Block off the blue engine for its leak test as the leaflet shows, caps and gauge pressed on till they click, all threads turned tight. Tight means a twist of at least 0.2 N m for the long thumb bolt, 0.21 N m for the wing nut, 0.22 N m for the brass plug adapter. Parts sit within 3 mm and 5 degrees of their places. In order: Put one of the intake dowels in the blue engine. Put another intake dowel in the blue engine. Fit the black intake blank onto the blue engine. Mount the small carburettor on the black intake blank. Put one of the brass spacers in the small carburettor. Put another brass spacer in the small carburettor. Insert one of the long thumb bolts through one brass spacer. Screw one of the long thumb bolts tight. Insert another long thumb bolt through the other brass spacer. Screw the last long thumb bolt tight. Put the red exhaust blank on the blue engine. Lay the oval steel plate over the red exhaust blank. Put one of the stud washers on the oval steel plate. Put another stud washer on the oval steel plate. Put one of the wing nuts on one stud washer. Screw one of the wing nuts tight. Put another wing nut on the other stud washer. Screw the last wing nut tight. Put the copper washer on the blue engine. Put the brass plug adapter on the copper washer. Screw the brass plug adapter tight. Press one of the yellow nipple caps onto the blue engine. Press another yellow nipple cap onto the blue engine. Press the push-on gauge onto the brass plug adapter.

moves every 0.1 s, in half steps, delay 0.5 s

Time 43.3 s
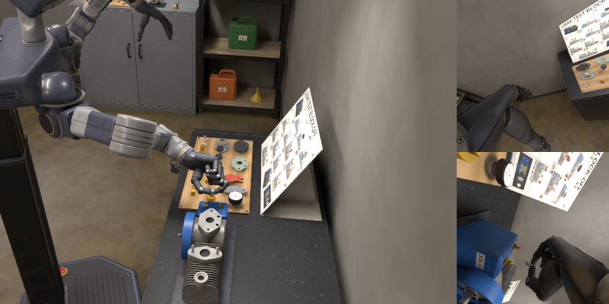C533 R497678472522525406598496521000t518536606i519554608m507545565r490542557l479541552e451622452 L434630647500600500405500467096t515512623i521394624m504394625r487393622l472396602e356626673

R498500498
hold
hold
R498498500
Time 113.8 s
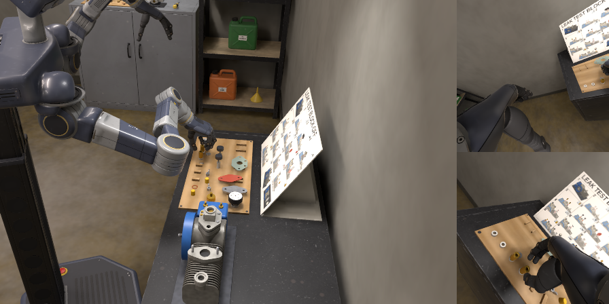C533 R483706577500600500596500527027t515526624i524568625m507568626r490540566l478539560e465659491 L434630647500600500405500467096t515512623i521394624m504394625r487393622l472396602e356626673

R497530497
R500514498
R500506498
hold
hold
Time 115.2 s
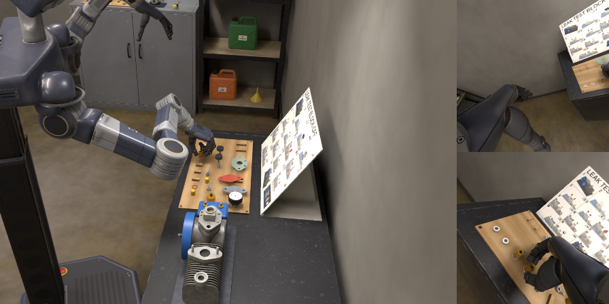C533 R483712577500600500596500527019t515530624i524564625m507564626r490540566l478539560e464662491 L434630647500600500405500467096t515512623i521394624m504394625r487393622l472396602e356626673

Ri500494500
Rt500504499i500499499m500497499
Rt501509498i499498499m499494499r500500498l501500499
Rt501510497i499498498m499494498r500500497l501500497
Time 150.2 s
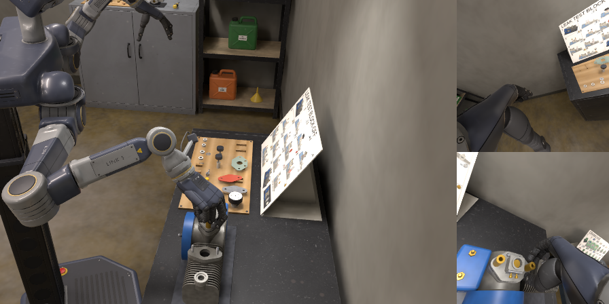C533 R494678449502600498591497459026t515526625i524567625m506567626r490540566l478540559e401647425 L434630647500600500405500467096t515512623i521394624m504394625r487393622l472396602e357626673

R501494600500474502500e544492505
R503502608500474502500e555498509
R503508608502476500500e558494514
R501512608502476500500e561496518
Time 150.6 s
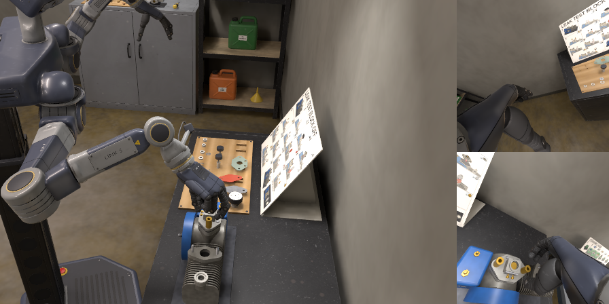C533 R494671451503600498595497468038t515521625i524573625m506573626r490540566l478540559e401644425 L434630647500600500405500467096t515512623i521394624m504394625r487393622l472396602e357626673

R500514606502474500500e564500521
R500516606500474502500e569502524
R502518606500476502500e575504533
R504518605500476500500e574504537
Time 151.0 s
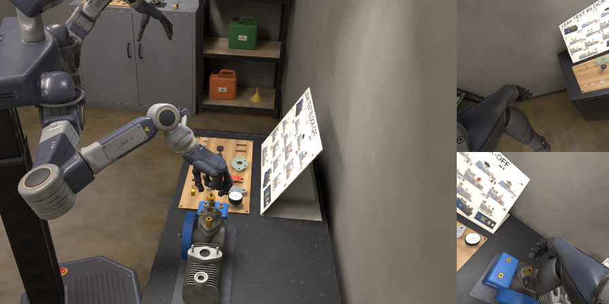C533 R496671473502600498599498487038t515520625i524573625m506573626r490540566l478540559e410642426 L434630647500600500406500467096t515512623i521394624m504394625r487393622l472396602e357626673

R502522606502474500500e571504544
R502522604502474500500e567504547
R500524604502476500500e567508553
R500526604500476500500e566510557
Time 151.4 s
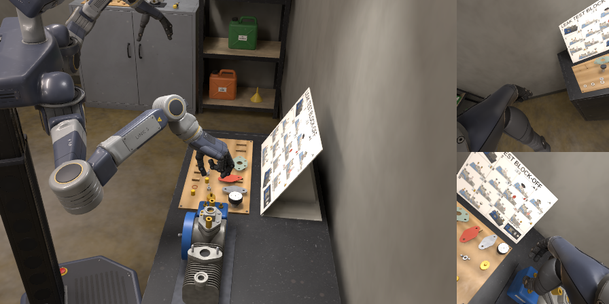C533 R496674496501600499600499506038t515520625i524573625m506573626r490540566l478540559e424642430 L434629647500600500405500467096t515512623i521394624m504394625r487393622l472396602e357626673

R502530604500474502500e563512564
R503532602500474500500e555518564
R503536600502476500500e550516569
R501540598502476500500
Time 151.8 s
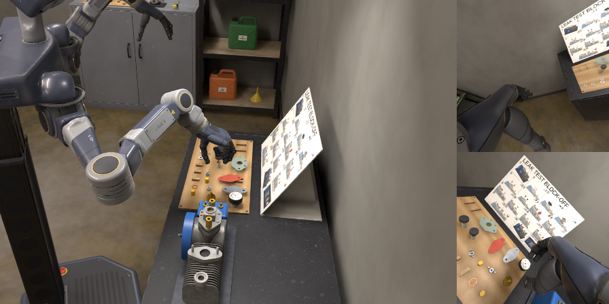C533 R497679519501600500597499525038t515520625i524573625m506573626r490540566l478540559e439642439 L434630647500600500405500467096t515512623i521394624m504394625r487393622l472396602e357626673

R500548594500476500500
R500554584500476500500
R502546555502484500500
R501534524e506512519
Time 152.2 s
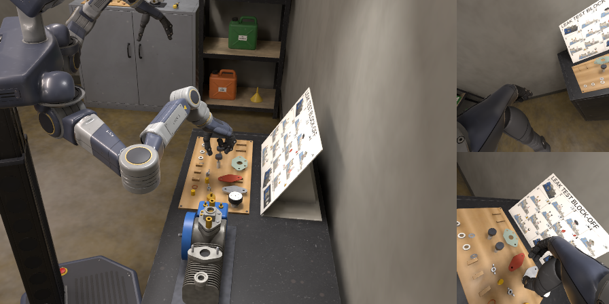C533 R498686542500600500590500543038t515520625i524573625m506573626r490540566l478540559e453645453 L434629647500600500405500467096t515512623i521394624m504394625r487393622l472396602e356626673

R499518504e501504506
hold
hold
hold
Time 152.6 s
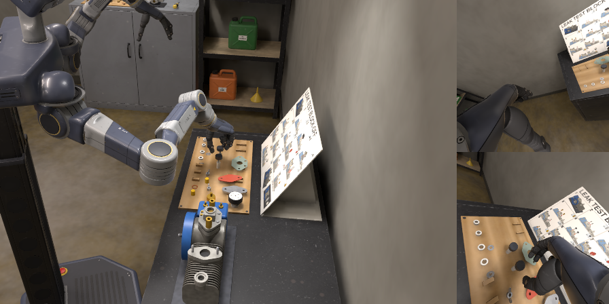C533 R499697562499600499581501558038t515520625i524573625m506573626r490540566l478540559e461650468 L434630647500600500406500467096t515512623i521394624m504394625r487393622l472396602e356626673

hold
hold
hold
R499498496
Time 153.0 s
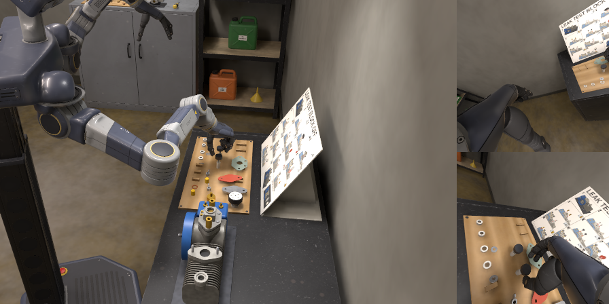C533 R499700564500600500581500559038t515520625i524573625m506573626r490540566l478540559e462651470 L434630647500600500405500467096t515512623i521394624m504394625r487393622l472396602e356626673

hold
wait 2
R500516498
R500530498
R498528498
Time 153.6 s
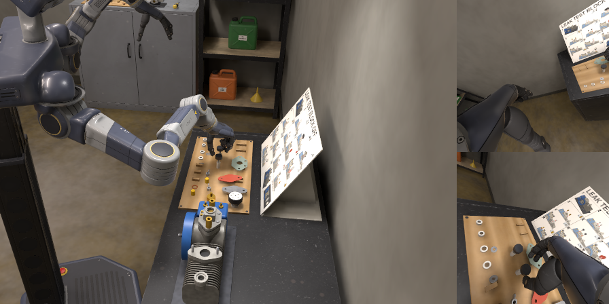C533 R499700564500600500581500559038t515520625i524573625m506573626r490540566l478540559e462652470 L434630647500600500405500467096t515512623i521394624m504394625r487393622l472396602e356626673

R498516498
hold
hold
hold
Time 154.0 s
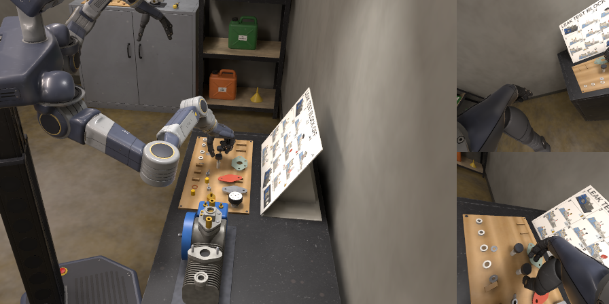C533 R499703563500600500581500559038t515520625i524573625m506573626r490540566l478540559e462652470 L434630647500600500405500467096t515512623i521394624m504394625r487393622l472396602e356626673

Rt500507500i500496500m500494500
hold
Rt500507500i500496500m500494500
Rt500506499i500496500m500494499
Rt500505500i500496500m500494500
Rt500499500i500496500m500495500
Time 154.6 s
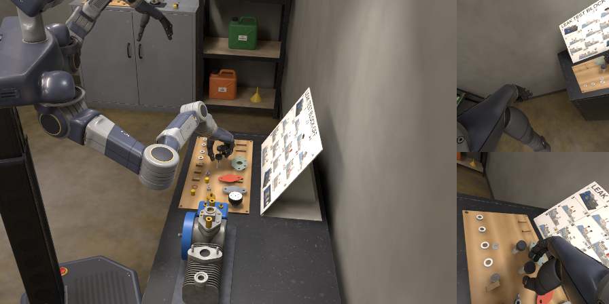C533 R499706563500600500581500559038t515520625i524573625m506573626r490540566l478540559e461655470 L434630647500600500405500467096t515512623i521394624m504394625r487393622l472396602e356626673

R500500498i500496500m500500499
Ri500495500m500501499
R498500498i500495500
Rt500505499i499500500m500499500
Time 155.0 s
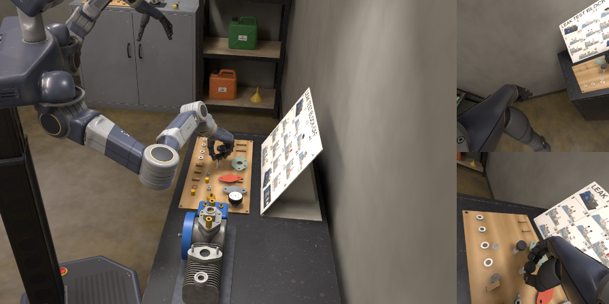C533 R499706563500600500581500559024t515528625i524568625m506566625r490540566l478540559e461655470 L434630647500600500405500467096t515512623i521394624m504394625r487393622l472396602e356626673

Rt501510498i499499499m500496499r500500498l501500499
Rt501511498i499498499r500500497l501500497
Ri499495499m500496499r500500497
Ri499494498m500495498r500500497l501500498
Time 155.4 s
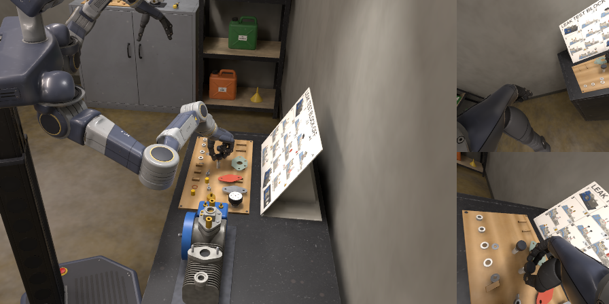C533 R499706563500600500581500559023t515526625i524563625m506564625r490540566l478540559e461655470 L434630647500600500405500467096t515512623i521394624m504394625r487393622l472396602e356626673

Rt501509498r500500497l500500498
Rr500500497l500500498
Rr500500497l500500498
R500486498t501510497r500500497l500501498
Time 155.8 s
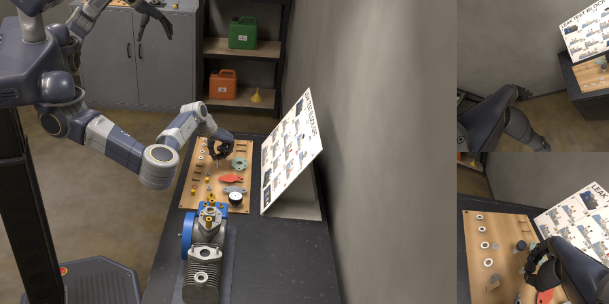C533 R499706563500600500581500559020t515529624i524564625m506564625r490540565l479540558e461655470 L434630647500600500405500467096t515512623i521394624m504394625r487393622l472396602e356626673

R498466498
R498450498r500501498l500501498
R498444498e509466502
R498446490500494500500
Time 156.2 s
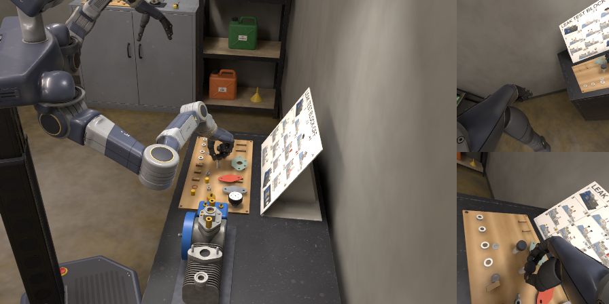C533 R499706563500600500581500559020t515529625i523563625m506563625r490540561l479540555e461655470 L434630647500600500405500467096t515512623i521394624m504394625r487393622l472396602e356626673

R498450474500482500500r499501499l500501499
R497450449500474500500
R496446423500472500500
R496446405502472500500r500502499e453484422
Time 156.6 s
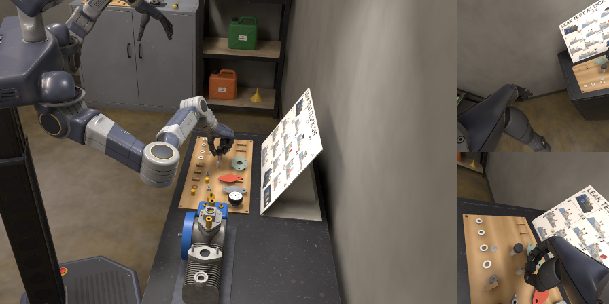C533 R499700563500600500581500559019t515529624i523563625m506563625r490540558l479541553e462652470 L434630647500600500405500467096t515512623i521394624m504394625r487393622l472396602e356626673

R495448399502472500500t501512497m500495498
R495452399500472500500t501513496i499494498m500494498
R497456398500472500500t501514496i499493498
R497460398500472502500
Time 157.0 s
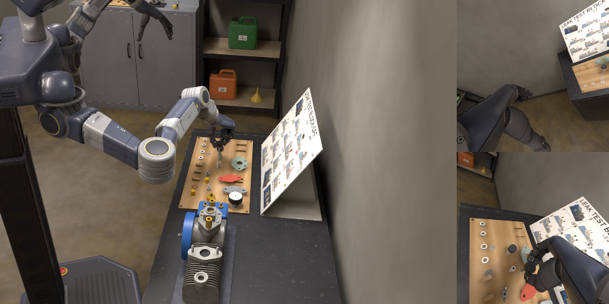C533 R499689558500600500574500568019t515529624i523563625m506563625r490541557l478542551e460647464 L434630647500600500405500467096t515512623i521394624m504394625r487393622l472396602e356626673

R496462396500472502500e457504464
R496464395500472502500e460496468
R495464393500472500500
R495466393500472500500
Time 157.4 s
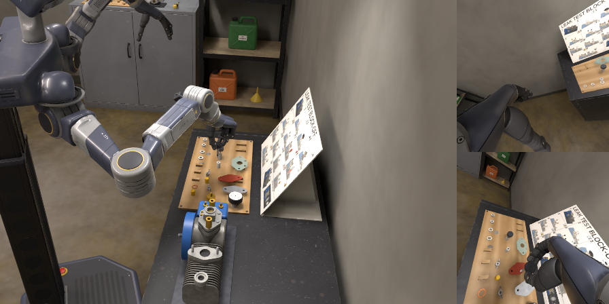C533 R498678537501600501558499581019t515529624i523563625m506563625r490543556l478542551e448645448 L434630647500600500405500467096t515512623i521394624m504394625r487393622l472396602e356626673

R496468395498472502500
R496470395498472502500e488484490
R495474393498472502500e492474491
R495478391500472502500e492476493
